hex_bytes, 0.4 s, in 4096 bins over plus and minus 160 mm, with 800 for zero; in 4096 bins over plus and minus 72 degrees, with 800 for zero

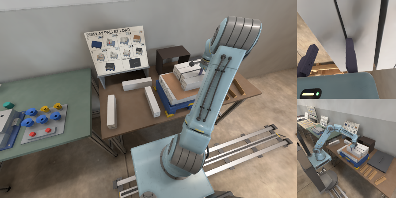R 357 512 598, 0 100 0, -29 0 96, 60. Base. Camera 771, 0 80 60, 100 0 0

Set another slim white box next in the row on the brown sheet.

87780A5BB8007FF7E42BD800800800
